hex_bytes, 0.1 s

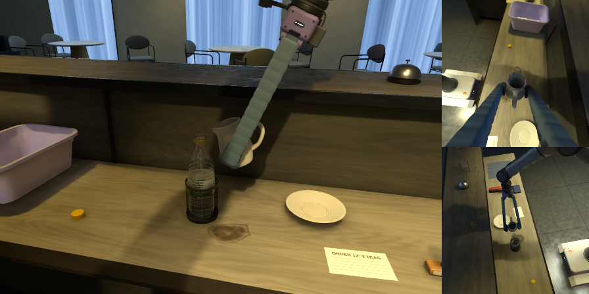R 36 274 654, -39 92 9, 22 -1 98, 73. Camera 1219, 0 39 92, 100 -1 0

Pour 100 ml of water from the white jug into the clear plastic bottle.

8157FD7FA8007E2804A9D
